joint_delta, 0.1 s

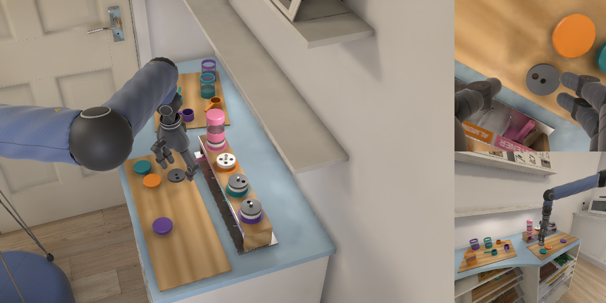R joints 108 49 -117 114 -70 3 40, 709 -291 65, 6 4 -100, -40 92 1, 74, tips 0 -49 176, 15 48 178, -15 48 178. Torso joints 639. Camera 363 -1403 1152, 31 68 -66, 90 -43 -1

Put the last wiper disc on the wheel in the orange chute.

R490491505506506493515499t500500500i500500500m500499500
